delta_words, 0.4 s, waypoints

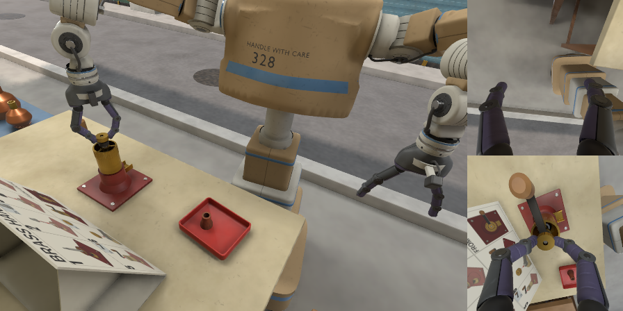R -316 391 559, 0 100 0, 79 0 61, 22, tips 0 -19 145, 0 20 146. L 392 412 396, 0 100 0, -94 0 33, 126, tips 0 75 146, 0 -74 147. Base. Camera 1368, 4 61 79, 100 -6 0

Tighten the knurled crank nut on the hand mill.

R up 1 cw 55 close 15t500527487i500462479 L right 0 B500500500
